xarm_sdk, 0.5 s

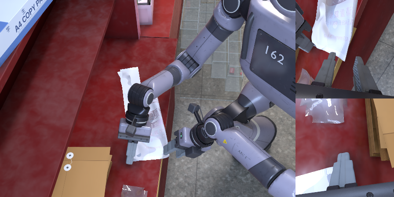R 523 -206 20, 49 28 -82, 74 -63 23, 0. L 408 -135 35, 37 -46 -80, -70 42 -57, 36. Camera 757 307 968, -34 -54 -77, -80 60 -7
right.set_servo_cartesian([522.8, -206.2, 19.5, 164.4, -31.5, 58.0])
right.set_gripper_position(0)
left.set_servo_cartesian([407.6, -135.3, 34.6, -144.5, -9.8, -127.8])
left.set_gripper_position(324)

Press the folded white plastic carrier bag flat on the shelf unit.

right.set_servo_cartesian([535.1, -225.7, 16.5, 164.5, -31.2, 57.9])
left.set_servo_cartesian([407.7, -132.7, 56.0, -144.6, -9.8, -127.7])
